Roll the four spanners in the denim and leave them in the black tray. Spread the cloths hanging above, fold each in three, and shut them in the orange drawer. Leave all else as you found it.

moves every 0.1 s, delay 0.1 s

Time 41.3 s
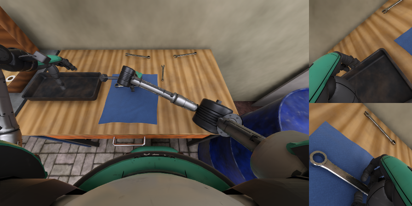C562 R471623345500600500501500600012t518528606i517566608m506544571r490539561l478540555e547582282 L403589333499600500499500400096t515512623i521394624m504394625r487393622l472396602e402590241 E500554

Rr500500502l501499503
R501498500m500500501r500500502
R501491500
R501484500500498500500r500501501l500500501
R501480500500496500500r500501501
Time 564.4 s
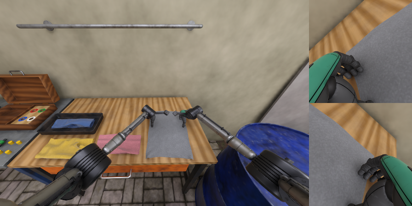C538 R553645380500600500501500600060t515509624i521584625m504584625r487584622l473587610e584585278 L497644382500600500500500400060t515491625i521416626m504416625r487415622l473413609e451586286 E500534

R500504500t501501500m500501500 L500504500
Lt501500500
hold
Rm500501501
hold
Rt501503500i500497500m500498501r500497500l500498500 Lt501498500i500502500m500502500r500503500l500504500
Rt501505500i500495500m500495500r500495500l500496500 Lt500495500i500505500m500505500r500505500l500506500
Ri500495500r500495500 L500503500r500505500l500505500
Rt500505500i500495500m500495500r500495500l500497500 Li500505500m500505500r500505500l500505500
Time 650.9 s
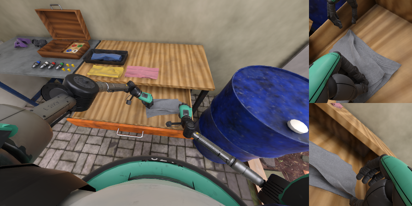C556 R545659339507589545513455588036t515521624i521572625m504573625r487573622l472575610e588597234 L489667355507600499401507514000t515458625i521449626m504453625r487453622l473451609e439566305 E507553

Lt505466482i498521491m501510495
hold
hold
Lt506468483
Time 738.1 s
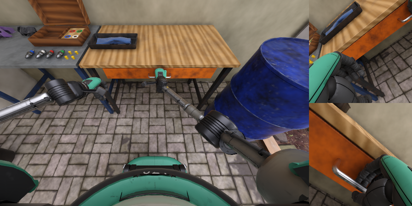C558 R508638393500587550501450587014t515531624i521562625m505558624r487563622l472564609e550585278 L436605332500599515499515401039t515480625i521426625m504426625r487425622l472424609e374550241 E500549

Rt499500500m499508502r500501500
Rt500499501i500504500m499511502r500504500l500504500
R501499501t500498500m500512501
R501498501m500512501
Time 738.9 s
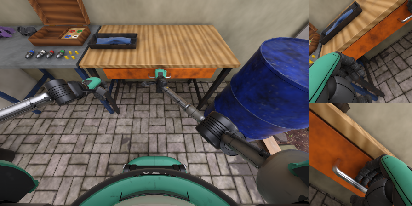C558 R508637392500587550501450587027t515525624i521568625m504566624r487569622l473571609e551586277 L436605332500599515499515401039t515480625i521426625m504426625r487425622l472424609e374550241 E500549

R501490497
R501487495m500512502
R500484493
R501484490t500496500i500505500m500510501r500504500l500504500
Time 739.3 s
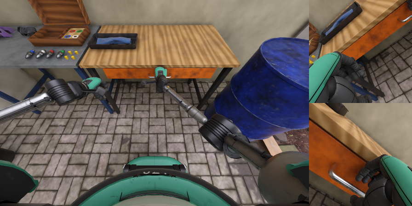C558 R508632390500587550501450587032t515525624i521568625m504575626r487569622l473571609e553587276 L436605332500599515499515401039t515480625i521426625m504426625r487425622l472424609e374550241 E500549

R501485489499500500500t500494500i500506500m500508500r500506500l500506500
R502485488498500500500t500495500m500498500
R503481485498501500500m500493499l500502500
R505478481498501500500t500495500i500505500m500496499r500505500l500505500
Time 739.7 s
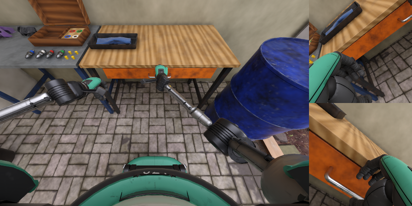C558 R508625386500587549501451587043t515520624i521574625m504581626r487575622l473577609e558589273 L436605332500599515499515401039t515480625i521426625m504426625r487425622l472424609e374550241 E500549

R507478478496500500500t500490500i500510500m500505499r500510500l500508500e520504492
R509479476495500500500e521502492
R511481475495500500500e520502491
R514482474494500500500l500503500
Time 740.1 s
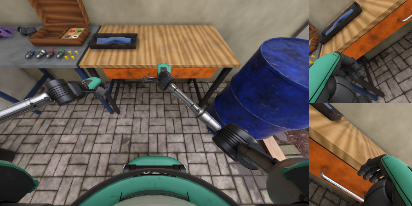C558 R511617376500590544502456590058t515511625i521583625m504583625r487584622l473585609e565591269 L436605332500599515499515401039t515480625i521426625m504426625r487425622l472424609e374550241 E500549

R517483474494500500500
R519483474494501500500
R521486473494501500500
R524486473493500500500
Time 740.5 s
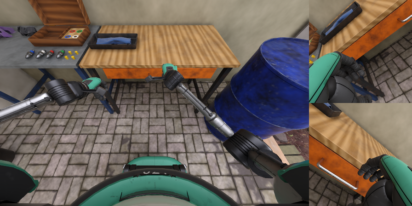C558 R518610364500593537502463593059t515510624i521584625m504584625r487585622l473587609e574592264 L436605332500599515499515401039t515480625i521426625m504426625r487425622l472424609e374550241 E500549

R526489473493500499500
R528490473494500500500
R528493475494500500500
R526496478495501500500e525494486
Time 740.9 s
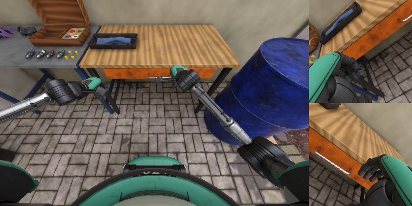C558 R529605352500596529502471596059t515510624i521584625m504584625r487585622l473587609e584592258 L436605332500599515499515401039t515480625i521426625m504426625r487425622l472424609e374550241 E500549

R522498482496501500500
R516499487497500500500
R509500493
hold
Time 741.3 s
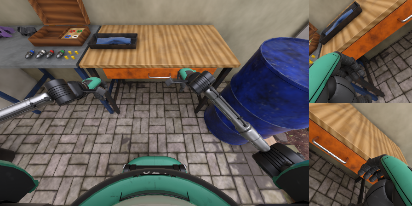C558 R536604345500597524502476597059t515510624i521584625m504584625r487585622l473587609e592590252 L436605332500599515499515401039t515480625i521426625m504426625r487425622l472424609e374550241 E500549

hold
E500499
E501488
E504462
E509428
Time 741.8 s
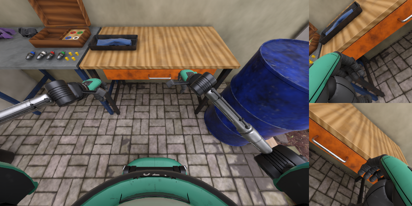C557 R537605345500597524502476597059t515510624i521584625m504584625r487585622l473587609e593590251 L437605332500599515499515401039t515480625i521426625m504426625r487425622l472424609e374551241 E500548

E513396
E516375
E516372
E514386
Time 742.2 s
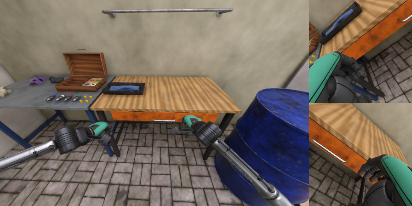C533 R543613338502597524507476597059t515510624i521584625m504584625r487585622l473587609e594598242 L442613331501599515494515401039t515480625i521426625m504426625r487425622l472424609e375559243 E503524

E510417
hold
hold
hold
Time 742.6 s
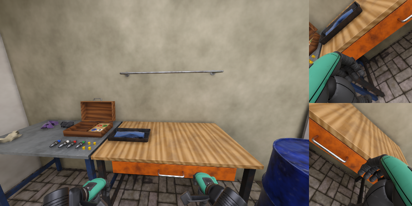C513 R547620336503597524511476596059t515510624i521584625m504584625r487585622l473587609e594605237 L446621332502599515490515402039t515480625i521426625m504426625r487425622l472424609e375566248 E506504

hold
hold
hold
hold
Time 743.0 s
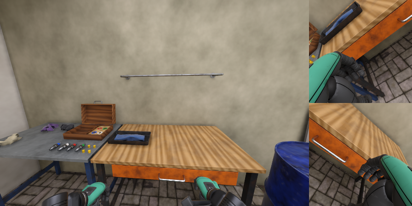C512 R547621336503597524511476596059t515510624i521584625m504584625r487585622l473587609e594606237 L446621332502599515489515402039t515480625i521426625m504426625r487425622l472424609e375567248 E506503

hold
hold
hold
hold
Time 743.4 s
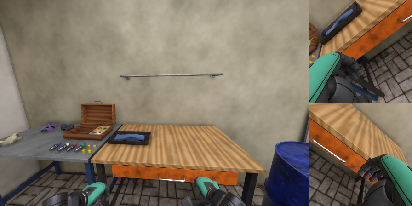C512 R547621336503597524511476596059t515510624i521584625m504584625r487585622l473587609e594606237 L446621332502599515489515402039t515480625i521426625m504426625r487425622l472424609e375567248 E506503

done
